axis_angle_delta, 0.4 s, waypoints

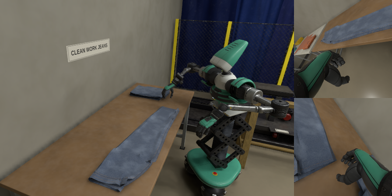R 443 -281 902, 0 1 -100, 100 -6 0, 44, tips 15 17 125, 21 76 125, 4 77 126, -13 77 122, -28 79 109. L 457 368 904, 0 -1 -100, -100 2 0, 44, tips 15 -18 125, 21 -76 126, 4 -76 126, -13 -77 122, -28 -79 109. Base. Camera 1147 1338 1620, -27 -88 -39, -96 28 4

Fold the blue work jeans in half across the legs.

right position: 0.0 0.1 0.0; rotation: -0.96 0.29 -0.01 0.1; gripper: 4.4; thumb: 0.0 0.0 0.0; index: 0.0 0.0 0.0; middle: 0.0 0.0 0.0; ring: 0.0 0.0 0.0; little: 0.0 0.0 0.0
left position: 0.0 0.1 -0.1; rotation: -0.76 0.65 0.00 0.1; gripper: 4.3; thumb: 0.0 0.0 0.0; middle: 0.0 0.0 0.0; ring: 0.0 0.1 0.0; little: 0.0 0.0 0.0
base: -0.5 -2.0 1.4
